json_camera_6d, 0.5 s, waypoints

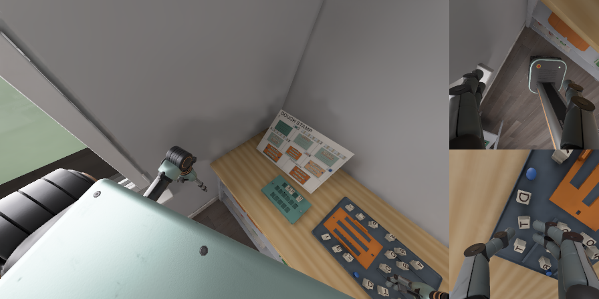R 639 542 562, 0 58 81, 38 -76 54, 29, tips 0 -24 146, 12 22 147, -12 22 146. L -162 167 729, 0 58 81, 92 32 -23, 126, tips 0 75 145, 12 -74 147, -12 -74 147. Base. Camera 844, 0 -58 -81
{"right": {"position": [0.639, 0.542, 0.562], "rotation": [-0.927, -0.306, 0.217, 0.375, -0.755, 0.538], "gripper": 0.029, "thumb": [0.000, -0.024, 0.146], "index": [0.012, 0.022, 0.147], "middle": [-0.012, 0.022, 0.146]}, "left": {"position": [-0.162, 0.167, 0.729], "rotation": [0.390, -0.747, 0.538, 0.921, 0.316, -0.229], "gripper": 0.126, "thumb": [0.000, 0.075, 0.145], "index": [0.012, -0.074, 0.147], "middle": [-0.012, -0.074, 0.147]}, "base": [0.000, 0.000, 0.000]}

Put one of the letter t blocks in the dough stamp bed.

{"right": {"position": [0.639, 0.564, 0.593], "rotation": [-0.927, -0.304, 0.220, 0.376, -0.752, 0.542], "gripper": 0.029, "thumb": [0.000, -0.023, 0.145], "index": [0.012, 0.023, 0.147], "middle": [-0.012, 0.022, 0.146]}, "left": {"position": [-0.162, 0.167, 0.729], "rotation": [0.390, -0.746, 0.539, 0.921, 0.316, -0.230], "gripper": 0.126, "thumb": [0.000, 0.075, 0.145], "index": [0.012, -0.074, 0.147], "middle": [-0.012, -0.074, 0.147]}, "base": [0.000, 0.000, 0.000]}
